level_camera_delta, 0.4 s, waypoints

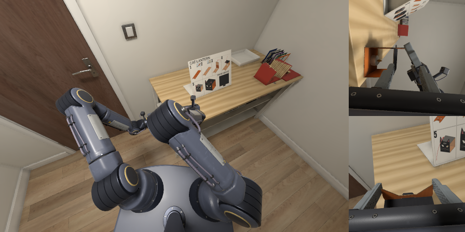R 82 612 519, -16 53 83, 98 0 19, 102. L -44 615 442, 90 -1 44, 0 -100 -1, 51. Base. Camera 739, 0 82 58, 100 0 0

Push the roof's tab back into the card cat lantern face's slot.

R499500504500500500497 L525522517500500501475 B500500500
